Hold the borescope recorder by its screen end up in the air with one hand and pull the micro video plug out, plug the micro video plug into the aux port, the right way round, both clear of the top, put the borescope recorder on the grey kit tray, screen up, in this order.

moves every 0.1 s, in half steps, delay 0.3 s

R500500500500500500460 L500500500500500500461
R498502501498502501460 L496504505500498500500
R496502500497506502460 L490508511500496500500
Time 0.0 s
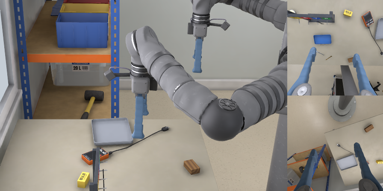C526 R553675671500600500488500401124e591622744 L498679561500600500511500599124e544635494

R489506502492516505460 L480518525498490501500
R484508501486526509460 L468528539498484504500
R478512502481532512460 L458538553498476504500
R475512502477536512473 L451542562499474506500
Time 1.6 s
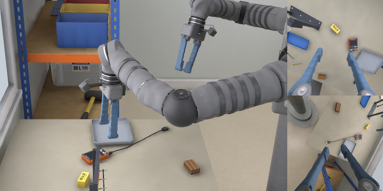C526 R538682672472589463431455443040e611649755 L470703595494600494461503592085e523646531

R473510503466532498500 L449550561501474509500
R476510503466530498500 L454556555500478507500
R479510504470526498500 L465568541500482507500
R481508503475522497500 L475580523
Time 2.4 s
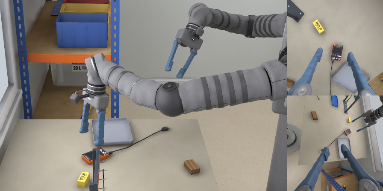C526 R530685673458572445418444489040e622663755 L456724611490599491439501579085e521655557

hold
hold
hold
L498508501
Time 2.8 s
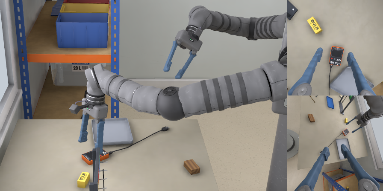C526 R529685673456570443417444494040e624665755 L455730611489599491439500579085e522658559

L495518503
L490536506
L488550508500502500500
L490556506
L492554505
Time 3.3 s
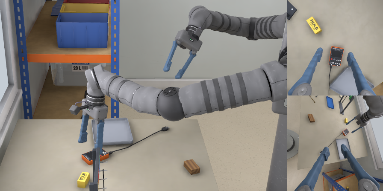C526 R529685673456570443417444494040e624665755 L455732612489599491439500579085e522659560

L494540502
L497528502
L499514498
hold
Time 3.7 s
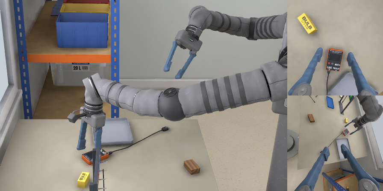C526 R529685673456570443417444494040e624665755 L453741613489599491440501580085e523663566

hold
L500500500500500500460
L500500500500500500460
L500500500500500500460
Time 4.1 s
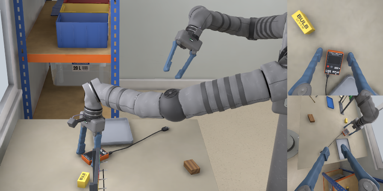C526 R529685673456570443417444494040e624665755 L453744613489599491440500580085e524664566

hold
L500500500500500500470
hold
hold
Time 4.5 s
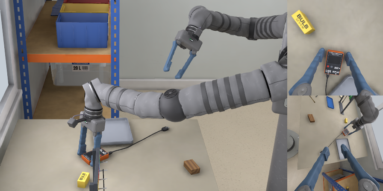C526 R529685673456570443417444494040e624665755 L453744613489599491440500580054e524664566

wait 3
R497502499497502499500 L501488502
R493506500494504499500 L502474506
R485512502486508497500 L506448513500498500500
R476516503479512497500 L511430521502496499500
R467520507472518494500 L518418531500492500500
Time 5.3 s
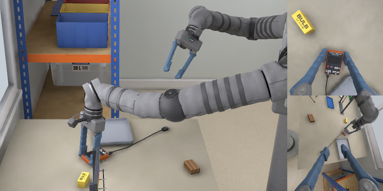C526 R529685673456570443417444495040e624665755 L453743613488599491440500580054e523663566

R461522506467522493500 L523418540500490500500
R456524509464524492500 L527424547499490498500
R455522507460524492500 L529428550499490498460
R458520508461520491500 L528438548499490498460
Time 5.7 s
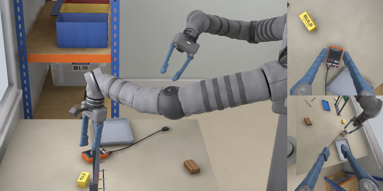C526 R525688674454563438416447509040e625671753 L455731617488599491437499578055e522658564

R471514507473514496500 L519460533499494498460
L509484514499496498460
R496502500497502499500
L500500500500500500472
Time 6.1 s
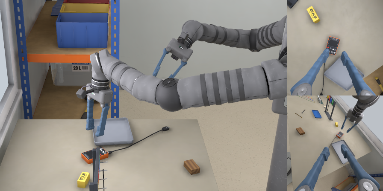C526 R517692675449551431415456531040e627679749 L460719625489599490433500574042e521653568

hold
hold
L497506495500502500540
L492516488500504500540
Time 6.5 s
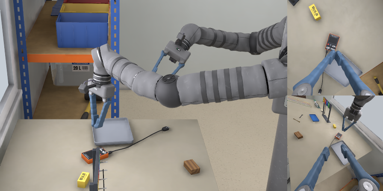C526 R516692675448549431416458533040e627679748 L460718626489599490432500574000e521653569

L483532473500510500540
L475544464500514500540
L469554455500518500540
L469554455500518500540
